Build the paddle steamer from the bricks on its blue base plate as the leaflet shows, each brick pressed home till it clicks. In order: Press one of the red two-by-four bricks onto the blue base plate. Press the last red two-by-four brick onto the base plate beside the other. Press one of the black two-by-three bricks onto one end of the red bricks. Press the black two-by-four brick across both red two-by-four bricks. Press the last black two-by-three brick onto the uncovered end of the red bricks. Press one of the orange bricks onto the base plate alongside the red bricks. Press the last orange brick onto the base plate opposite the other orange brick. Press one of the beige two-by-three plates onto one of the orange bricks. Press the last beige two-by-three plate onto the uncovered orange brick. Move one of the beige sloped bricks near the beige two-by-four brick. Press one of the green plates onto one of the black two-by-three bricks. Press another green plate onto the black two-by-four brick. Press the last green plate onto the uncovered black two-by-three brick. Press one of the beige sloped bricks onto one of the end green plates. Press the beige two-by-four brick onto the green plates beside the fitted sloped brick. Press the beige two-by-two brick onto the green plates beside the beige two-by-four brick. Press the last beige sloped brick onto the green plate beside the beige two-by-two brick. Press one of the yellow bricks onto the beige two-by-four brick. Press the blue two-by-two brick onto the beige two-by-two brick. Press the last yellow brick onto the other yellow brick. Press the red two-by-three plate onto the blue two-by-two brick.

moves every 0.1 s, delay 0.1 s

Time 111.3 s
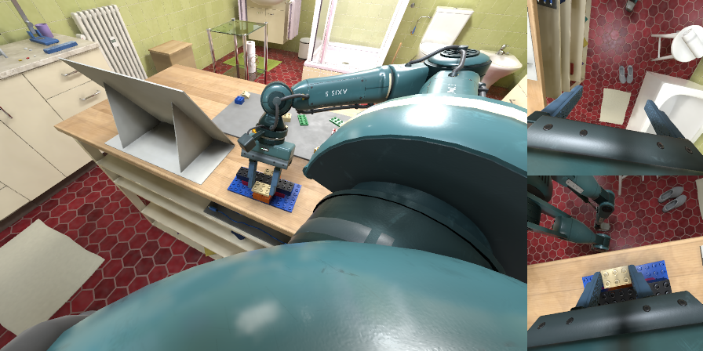C549 R501600326485593466408500540047e583539339 L353539285500600500454500411110e396508228 E452549

R500509504
R501508505
R501506503
R501504502
hold
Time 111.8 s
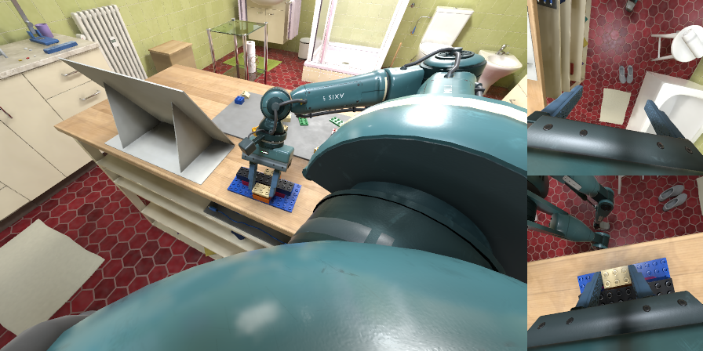C549 R501604328485593466408500540047e582540340 L353539285500600500454500411110e396508228 E452549

R500502501
R500502501
hold
R501501501
R501501501
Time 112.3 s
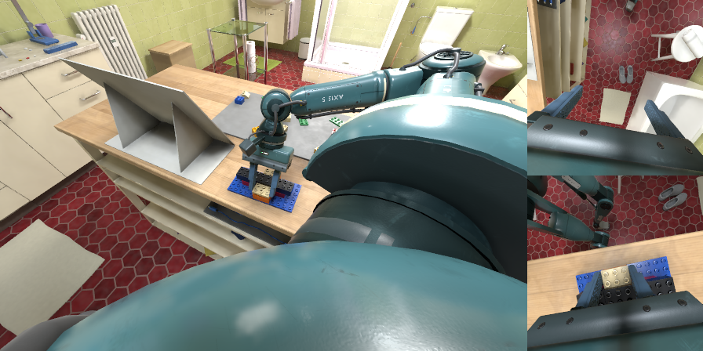C549 R501605328485593466408500540047e582540340 L353539285500600500454500411110e396508228 E452549

R501501501
R501502501
R501504501
R500506501
R500508501
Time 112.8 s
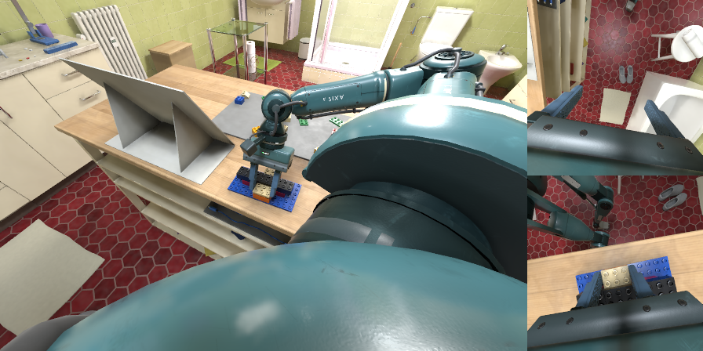C549 R501605329485593466408500540047e582540340 L353539285500600500454500411110e396508228 E452549

R501509501501500499500
R501509501
R501509501
R501509501500500499500
hold
